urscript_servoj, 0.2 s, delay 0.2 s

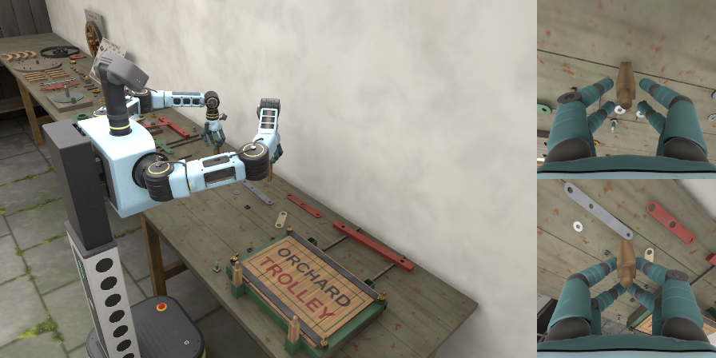R joints 98 29 -85 76 -86 100 -76, 546 -142 1032, 0 0 -100, 56 -83 0, 16, tips 18 -16 131, 19 16 131, -19 5 127, -19 -6 127. L joints 89 45 -93 72 -90 86 -49, 570 297 917, 0 0 -100, 24 -97 0, 33, tips 19 24 131, 19 -25 131, -19 -24 131, -19 24 131. Torso joints 676. Base. Camera -319 -1182 1797, 54 65 -53, 78 -63 3
servoj([1.7030, 0.5089, -1.4839, 1.3341, -1.4973, 1.7426, -1.3278]) # right
rq_move(218) # right
set_thumb([0.018, -0.016, 0.131]) # right
set_index([0.019, 0.016, 0.131]) # right
set_middle([-0.019, 0.005, 0.127]) # right
set_ring([-0.019, -0.006, 0.127]) # right
servoj([1.5484, 0.7870, -1.6156, 1.2604, -1.5678, 1.5018, -0.8587]) # left
rq_move(180) # left
set_thumb([0.019, 0.024, 0.131]) # left
set_index([0.019, -0.025, 0.131]) # left
set_middle([-0.019, -0.024, 0.131]) # left
set_ring([-0.019, 0.024, 0.131]) # left
set_torso([0.676])
set_base([0.000, 0.000, 0.0000])

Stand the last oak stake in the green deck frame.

rq_move(253) # right
set_thumb([0.018, -0.001, 0.125]) # right
set_index([0.019, -0.008, 0.120]) # right
set_middle([-0.019, -0.005, 0.122]) # right
set_ring([-0.019, 0.004, 0.122]) # right
servoj([1.5490, 0.7896, -1.6151, 1.2654, -1.5676, 1.5023, -0.8563]) # left
rq_move(237) # left
set_thumb([0.019, 0.011, 0.128]) # left
set_index([0.019, -0.006, 0.127]) # left
set_middle([-0.019, -0.007, 0.127]) # left
set_ring([-0.019, 0.007, 0.127]) # left
